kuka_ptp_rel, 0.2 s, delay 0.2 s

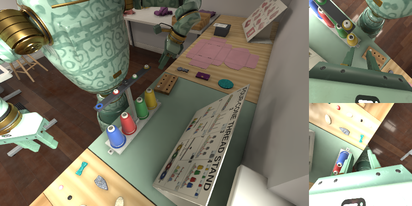R joints 138 105 -124 135 130 -123 123, 289 -418 242, 1 2 -100, -74 -67 -2, 42. L joints 91 36 -85 108 146 -106 -45, 371 92 250, -39 -23 -89, -50 86 0, 36. Torso joints 331. Base. Camera 668 -369 604, -41 52 -75, 83 56 -6

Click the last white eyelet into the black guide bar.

R: PTP_REL {A1 0.01, A2 0.02, A3 -0.02, A4 -0.04, A5 -0.02, A6 0.01, A7 -0.05}
L: PTP_REL {A1 -5.66, A2 4.27, A3 0.06, A4 1.38, A5 -5.47, A6 1.93, A7 -4.65}
